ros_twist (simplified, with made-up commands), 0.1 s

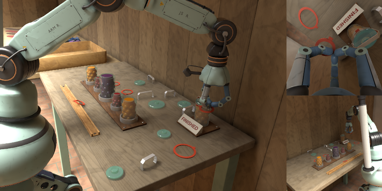R 519 -332 126, 1 -1 -100, 96 27 1, 4, tips 0 -13 133, 7 5 132, -7 5 132. Base. Camera -39 -840 491, 45 79 -42, 87 -49 2

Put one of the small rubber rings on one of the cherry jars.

twist: {linear: {x: -0.109, y: 0.210, z: 0.008}, angular: {x: 0.07, y: -0.02, z: 0.73}}
gripper: {position: 0.000}
thumb: {thumb_x: 0.000, thumb_y: 0.000, thumb_z: 0.000}
index: {index_x: 0.000, index_y: 0.000, index_z: 0.000}
middle: {middle_x: 0.000, middle_y: 0.000, middle_z: 0.000}
cmd_vel: {linear: {x: 0.000, y: 0.000}, angular: {z: 0.00}}
